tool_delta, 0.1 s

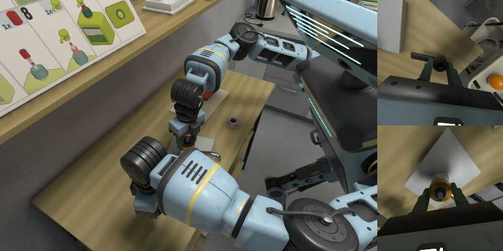R -5 582 494, -1 100 0, 75 0 66, 51. L -87 568 260, 0 100 0, -14 0 -99, 33. Base. Camera 698, 0 71 70, 100 0 0

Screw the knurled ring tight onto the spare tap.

R498501501499499553490 L500500500500500500467 B500500500
